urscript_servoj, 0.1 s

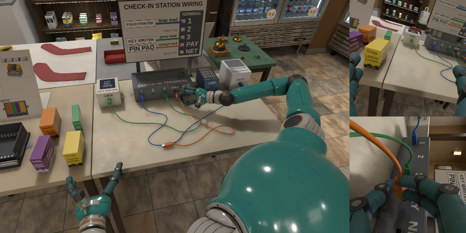R joints 70 86 -57 120 -12 -26 96, 630 -208 59, 87 45 -20, 16 13 98, 6, tips 0 -25 150, 12 -4 137, -12 -1 140. L joints -8 53 46 141 -90 32 -92, 433 330 139, 87 -48 -11, -45 -87 21, 126, tips 0 75 145, 12 -74 147, -12 -74 147. Torso joints 373. Base. Camera 7 422 721, 53 -52 -67, -68 -73 3
servoj([1.2180, 1.4923, -0.9867, 2.0895, -0.2157, -0.4474, 1.6736]) # right
rq_move(243) # right
set_thumb([0.000, -0.025, 0.150]) # right
set_index([0.012, -0.004, 0.137]) # right
set_middle([-0.012, -0.001, 0.140]) # right
servoj([-0.1423, 0.9251, 0.7996, 2.4532, -1.5649, 0.5536, -1.6113]) # left
rq_move(0) # left
set_thumb([0.000, 0.075, 0.145]) # left
set_index([0.012, -0.074, 0.147]) # left
set_middle([-0.012, -0.074, 0.147]) # left
set_torso([0.373])
set_base([0.000, 0.000, 0.0000])

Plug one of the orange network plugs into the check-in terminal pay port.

servoj([1.2274, 1.5010, -0.9940, 2.0784, -0.2081, -0.4097, 1.6667]) # right
rq_move(255) # right
set_thumb([0.000, -0.010, 0.145]) # right
set_index([0.012, -0.012, 0.133]) # right
set_middle([-0.012, -0.011, 0.133]) # right
